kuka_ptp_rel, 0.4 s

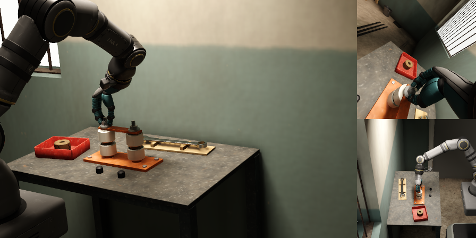R joints 37 34 38 93 20 54 -92, 507 46 906, 0 0 -100, 25 97 0, 14, tips 10 27 104, 20 52 104, 6 54 105. Torso joints 493. Base. Camera -609 -860 1319, 82 50 -28, 51 -86 -6

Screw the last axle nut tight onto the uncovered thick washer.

PTP_REL {A1 -11.86, A2 -14.63, A3 -10.33, A4 15.97, A5 0.90, A6 -25.77, A7 38.39}
GRIP(0.2)
